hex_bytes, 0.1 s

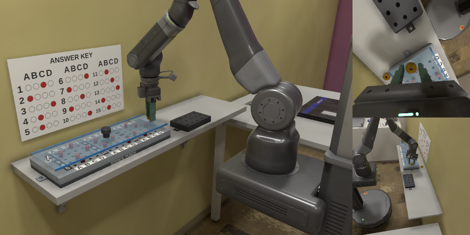R -93 425 1125, 0 100 0, 36 0 -93, 38. Base. Camera 498, 0 36 93, 100 -1 0

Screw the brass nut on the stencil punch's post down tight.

800805806802801563A84800800800
